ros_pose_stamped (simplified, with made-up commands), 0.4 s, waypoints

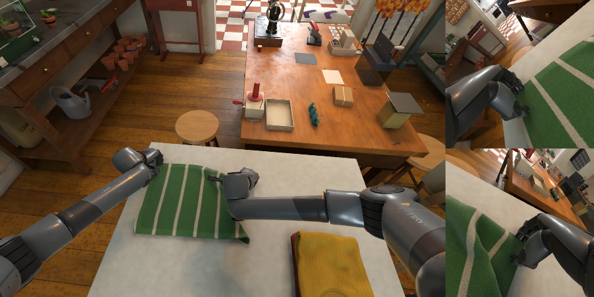R 507 -79 761, -2 -1 -100, 86 -51 -1, 37, tips 17 20 124, 26 74 124, 6 74 124, -15 74 121. L 598 276 759, -1 1 -100, -99 11 1, 38, tips 16 -19 123, 26 -73 125, 6 -74 124, -15 -74 121. Base. Head 0 52. Camera 125 0 1492, 62 0 -79, 0 -100 0
right_pose: {position: {x: 0.5067, y: -0.0790, z: 0.7613}, orientation: {x: -0.870, y: -0.493, z: 0.010, w: 0.000}}
right_gripper: {position: 0.0373}
right_thumb: {thumb_x: 0.0169, thumb_y: 0.0199, thumb_z: 0.1235}
right_index: {index_x: 0.0260, index_y: 0.0737, index_z: 0.1244}
right_middle: {middle_x: 0.0056, middle_y: 0.0738, middle_z: 0.1245}
right_ring: {ring_x: -0.0150, ring_y: 0.0740, ring_z: 0.1210}
left_pose: {position: {x: 0.5977, y: 0.2758, z: 0.7593}, orientation: {x: 0.669, y: -0.744, z: -0.005, w: 0.000}}
left_gripper: {position: 0.0379}
left_thumb: {thumb_x: 0.0165, thumb_y: -0.0193, thumb_z: 0.1234}
left_index: {index_x: 0.0259, index_y: -0.0734, index_z: 0.1247}
left_middle: {middle_x: 0.0056, middle_y: -0.0740, middle_z: 0.1243}
left_ring: {ring_x: -0.0150, ring_y: -0.0741, ring_z: 0.1213}
base: {forward: 0.0000, left: 0.0000, turn_left: 0.000}
head: {pan: -0.001, tilt: 0.906}

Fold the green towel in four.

right_pose: {position: {x: 0.5063, y: -0.0795, z: 0.7561}, orientation: {x: -0.870, y: -0.493, z: 0.010, w: 0.000}}
right_thumb: {thumb_x: 0.0170, thumb_y: 0.0198, thumb_z: 0.1235}
right_index: {index_x: 0.0261, index_y: 0.0737, index_z: 0.1244}
right_middle: {middle_x: 0.0056, middle_y: 0.0733, middle_z: 0.1245}
right_ring: {ring_x: -0.0154, ring_y: 0.0738, ring_z: 0.1210}
left_pose: {position: {x: 0.5966, y: 0.2756, z: 0.7556}, orientation: {x: 0.669, y: -0.744, z: -0.006, w: 0.001}}
left_thumb: {thumb_x: 0.0165, thumb_y: -0.0188, thumb_z: 0.1232}
left_index: {index_x: 0.0259, index_y: -0.0735, index_z: 0.1247}
left_middle: {middle_x: 0.0056, middle_y: -0.0750, middle_z: 0.1245}
left_ring: {ring_x: -0.0146, ring_y: -0.0739, ring_z: 0.1214}
head: {pan: 0.001, tilt: 0.906}
